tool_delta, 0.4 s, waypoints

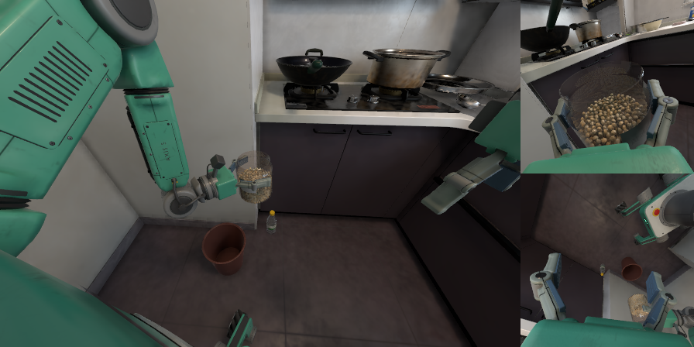R 299 192 172, 0 100 0, -95 0 -31, 116. L -10 316 392, 85 3 53, 53 -1 -85, 106. Base. Head 24 40. Camera 1108, 0 65 76, 100 0 0

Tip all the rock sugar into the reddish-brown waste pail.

R500501500 L377458476522501499490 B500500500
